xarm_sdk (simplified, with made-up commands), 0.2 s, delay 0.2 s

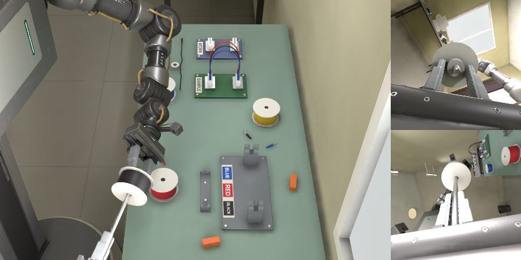R 440 -243 278, 0 100 6, 0 6 -100, 10. L 440 -54 286, 20 -97 9, -57 -4 82, 39. Base. Camera 822 -816 1358, -20 64 -74, 95 30 0
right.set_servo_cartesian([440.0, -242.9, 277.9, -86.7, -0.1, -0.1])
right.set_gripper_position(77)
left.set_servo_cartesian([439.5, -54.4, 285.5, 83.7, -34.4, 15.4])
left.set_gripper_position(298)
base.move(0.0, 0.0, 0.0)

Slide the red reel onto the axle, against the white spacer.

right.set_servo_cartesian([439.7, -242.6, 279.3, -85.7, -0.2, -0.1])
right.set_gripper_position(3)
left.set_servo_cartesian([439.7, -38.4, 286.8, 83.7, -34.5, 15.5])
left.set_gripper_position(388)
